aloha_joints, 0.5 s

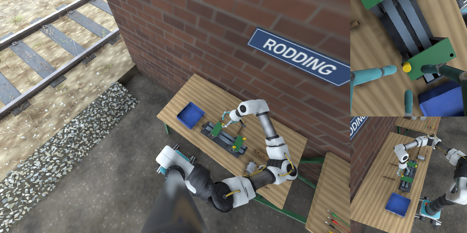R joints 78 40 -74 95 -96 97 113, 508 -114 210, -3 5 -100, -50 86 6, 51, tips 0 -32 200, 28 16 200, -27 16 200. Torso joints 470. Base. Camera 23 27 1119, 28 22 -93, 61 -79 0
[1.359, 0.702, -1.296, 1.661, -1.670, 1.695, 1.980, 0.29, 0.000, -0.032, 0.200, 0.028, 0.016, 0.200, -0.027, 0.016, 0.200, 0.470, 0.000, 0.000, 0.000]

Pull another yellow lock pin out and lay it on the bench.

[1.332, 0.706, -1.307, 1.658, -1.692, 1.667, 1.971, 0.26, 0.000, -0.027, 0.199, 0.023, 0.014, 0.198, -0.022, 0.013, 0.198, 0.470, 0.000, 0.000, 0.000]
